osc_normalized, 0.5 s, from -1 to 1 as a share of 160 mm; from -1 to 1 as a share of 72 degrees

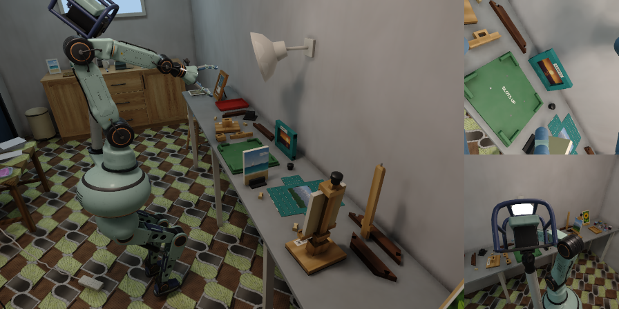R 442 -24 1216, 87 -4 -50, 14 -94 32, 142, tips 0 -82 147, 71 41 147, -71 41 147. Base. Camera -323 -1342 1655, 49 72 -49, 82 -58 -4

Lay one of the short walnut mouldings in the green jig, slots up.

[0.000, 0.000, 0.000, 0.000, 0.000, 0.000, -1.00, 0.000, 0.000, 0.000, 0.000, 0.000, 0.000, 0.000, 0.000, 0.000, 0.493, 0.344, -0.075]
